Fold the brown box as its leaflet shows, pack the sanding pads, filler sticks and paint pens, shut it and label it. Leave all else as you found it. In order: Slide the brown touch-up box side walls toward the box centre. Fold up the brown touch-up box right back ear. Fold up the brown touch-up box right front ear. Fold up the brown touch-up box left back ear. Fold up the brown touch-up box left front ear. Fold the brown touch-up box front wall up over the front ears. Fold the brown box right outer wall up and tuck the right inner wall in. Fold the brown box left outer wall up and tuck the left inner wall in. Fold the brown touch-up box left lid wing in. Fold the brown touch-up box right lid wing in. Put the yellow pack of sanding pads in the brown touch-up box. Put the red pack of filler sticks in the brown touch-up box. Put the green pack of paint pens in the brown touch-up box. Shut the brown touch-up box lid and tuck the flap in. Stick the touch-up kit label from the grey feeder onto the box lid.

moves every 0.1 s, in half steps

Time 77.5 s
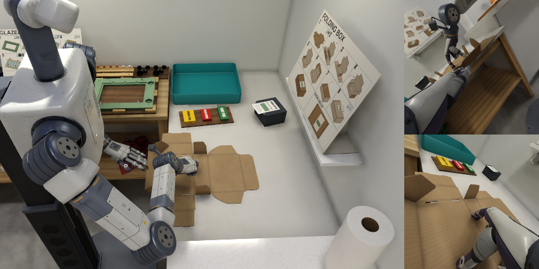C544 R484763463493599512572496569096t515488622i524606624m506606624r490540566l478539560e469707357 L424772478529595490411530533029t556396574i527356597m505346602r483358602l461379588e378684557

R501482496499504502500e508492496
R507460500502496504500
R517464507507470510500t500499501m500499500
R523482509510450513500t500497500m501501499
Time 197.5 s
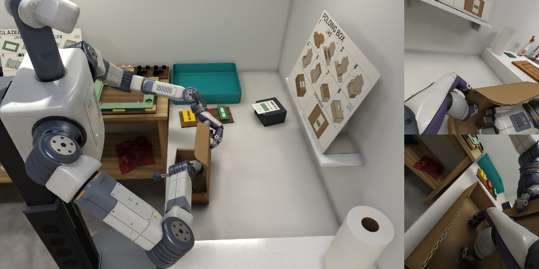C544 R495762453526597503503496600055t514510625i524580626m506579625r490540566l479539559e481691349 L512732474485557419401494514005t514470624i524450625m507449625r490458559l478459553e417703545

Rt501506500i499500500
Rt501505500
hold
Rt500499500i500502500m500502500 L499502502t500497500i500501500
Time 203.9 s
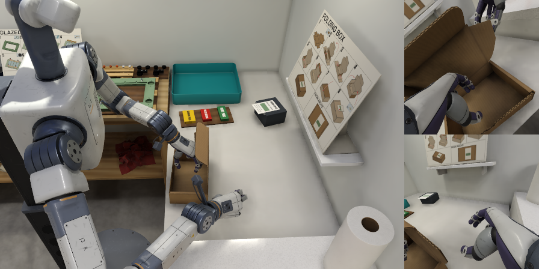C544 R523731412501571570598486513055t515512625i523582626m506582625r490540566l479539559e445693313 L489748458499600493402501518055t515488625i524418625m506418625r490460566l479461559e411717528

R496514519528494503500 L500558497
R494518535526496502500 L499560502
R495518544523498502500 L499556502
R495514534515498503500 L500544500
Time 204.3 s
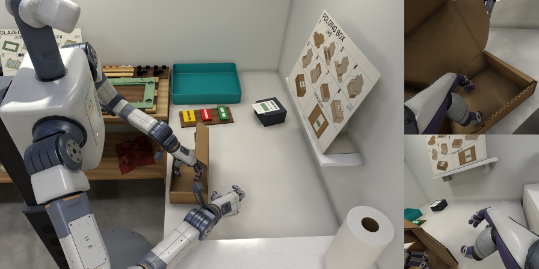C544 R522734420497557582598486513055t515512625i523582626m506582625r490540566l479539559e447695315 L489760458499600493402500518055t515488625i524418625m506418625r490460566l479461559e407718526

L500530500
L500524500
L498522499
L497520500
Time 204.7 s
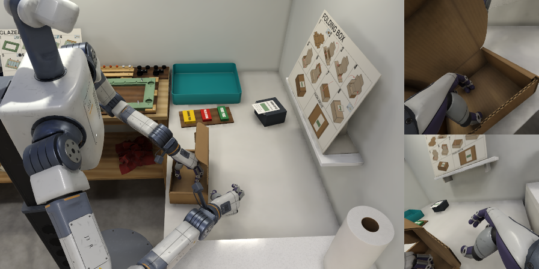C544 R522734420497557582598486513055t515512625i523582626m506582625r490540566l479539559e448695316 L489762458500600493402501518055t514489624i524418625m506419625r490460566l479461559e406718525

Lm501499501
Lm501499501
Lt501499500
R500500500 Lm501498501
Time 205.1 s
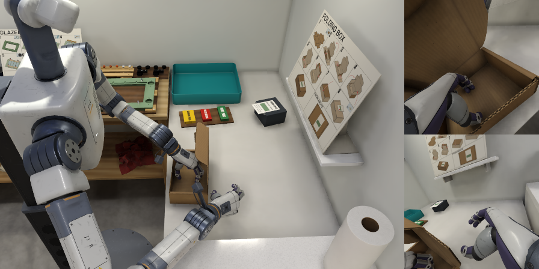C544 R522734420497557582598486513055t515512625i523582626m506582625r490540566l479539559e448695316 L489762458500600493402501518055t515489624i524418625m506420625r490460566l479461559e407718525

R484502501 L497522500t501498500
R467504501 L497522500500500503500m501497501
R459504502 Lt501497501m501497502
R458504504 Lm501496502
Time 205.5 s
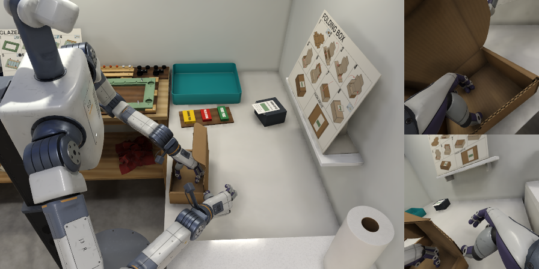C544 R515735421497557582598486513053t515514625i523582626m506582625r490540566l479539559e442698315 L489763458500600494402501518055t515490624i524418625m506420624r490460566l479461559e407719525

R460502510t500499500 Lt501496501
R464496518t501497500 Lm501495502
R471488526t502495500
R481480533t503493500 Lt502496500m501494503
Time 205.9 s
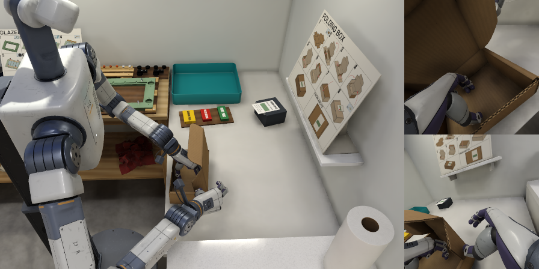C544 R508733424497557582598486513052t512515624i523582626m506582625r490540566l479539559e434702317 L489762458499600494402500517055t515490625i524418625m506420624r490460566l479461559e407719525

R489480539t504493500 Lt502495500
R497484545t505494500
R506488546t506495500 Lm501493503
R511490546 L497524500
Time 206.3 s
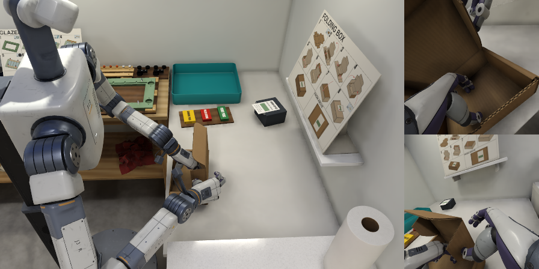C544 R507730432497557582598486514058t514509624i523582626m506582625r490540566l479539559e433708323 L489762458500600494402501518055t515489625i524418625m506420625r490460566l479461559e407719525

R510496530t505499501 Lt502495500
Lm501493502
Rt504502501 Lm501492502
Lt502494500
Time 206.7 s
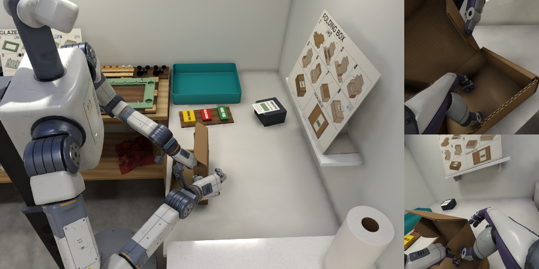C544 R508729435497557582598486514059t516508625i523582626m506582625r490540566l479539559e434711327 L489762458500600494402501518055t515489624i524418625m506419625r490460566l479461559e407719525

Rt501499500i500494500m500494500
R504502508t500499500i500488500m500488500 Lm501492502
R502504511t499499500i500488500m500488500
R502504514i500487500m500488500 Lm501491502
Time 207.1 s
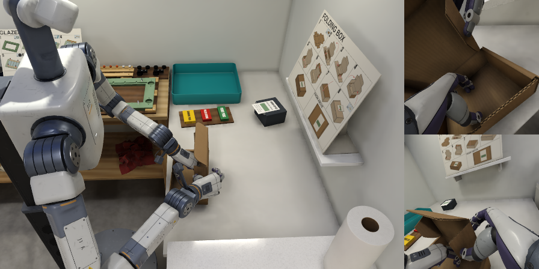C544 R507729436497557582598486514048t515507625i523570626m506570625r490540566l479539559e434711328 L489762458500600494402501518055t515489624i524418625m506419625r490460566l479461559e407719525

R502504514t500501500i500494500m500494500
R502504514t501509500i500499499m500500499r500500499 Lt502494500
R502506511r500500498l500500499
R504506511501504506500t502511499i500497499m500498499
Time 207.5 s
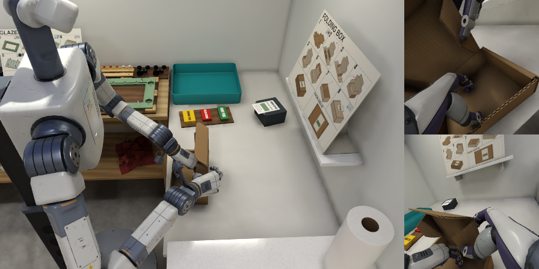C544 R507730438497557582598486513038t514514624i524566625m506568624r490540564l479539558e434713330 L489762458500600494402501518055t515488624i524418625m506419625r490460566l479461559e407719525

R507506508499506512500l500500498 Lm501491503
R508504506498506516500t501506500i500495500m500495500r500501499
R508504506498506516500t501505500i500496500m500496500
R510504507499506514500t501505500i500496500m500496500
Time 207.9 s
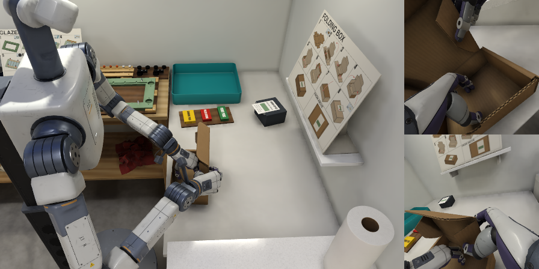C544 R507731439494557582600497509026t514520624i524561625m506562624r490541563l478540557e434715333 L489762458500600494402502518055t515488624i524418625m506419625r490460566l479461559e407719525

R510506507498506513500t501506499i500496499m500496499 Lt503494500m501490503
R510506507498506516500t501507499i499495499m500496499
R508506506499506514500t502508499i499495499m500496499r500500499
R506504505498504509500t502508499i499495499m500496499 Lm501490502
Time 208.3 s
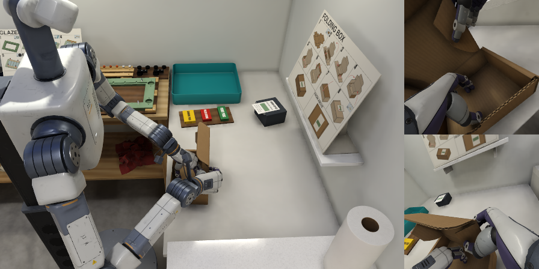C544 R508731440492557582600506505016t514525623i523556624m506557623r490541563l478539557e435716336 L489762458501600494402502518055t515488624i524418625m506419625r490460566l479461559e406719525

Rt502509499i500495499m500496500l501500499
Rt501509499i500494499m500495500r500500499
Rt501509498i499494499m500495499r499500498l500501499
Rt501510497i499493498m500493498l500501498 Lm501490502
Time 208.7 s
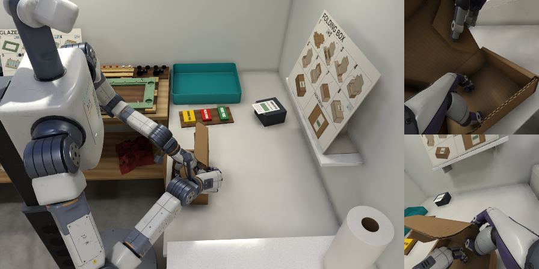C544 R508731441492557582600507505006t515531623i523551624m506552623r490541561l479540556e435717337 L489762458500600494402501518054t515488624i524418625m506418625r490460566l479461559e406718525

Rt501511497i499493498m499493498r500501498
R504504501i499494499r500501497l500501498
R506504499t501507499i499496500m499496499l500501498 Lm501489502
Rt501505499i499498500m500498499r500501497l500501498 Lm501489503
